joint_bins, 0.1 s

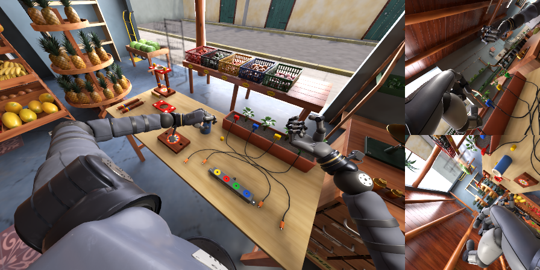R joints 36 29 -40 99 -45 26 -80, 576 -3 1214, 23 56 80, 28 75 -60, 15, tips 17 25 107, 17 68 108, 6 44 74, -10 40 66, -22 39 60. L joints 12 74 -33 99 4 33 51, 532 298 1032, 61 -50 -62, -31 57 -76, 16, tips 17 -25 106, 17 -68 107, 6 -44 74, -10 -40 66, -22 -39 60. Torso joints 765. Base. Camera 114 48 1477, 55 41 -72, 59 -80 0

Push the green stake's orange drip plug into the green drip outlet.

125 129 121 140 136 98 148 42 128 128 128 128 128 128 128 128 128 128 128 128 128 128 128 155 124 105 121 92 141 158 40 128 128 128 128 128 128 128 128 128 128 128 128 129 128 128 128 128 128 128
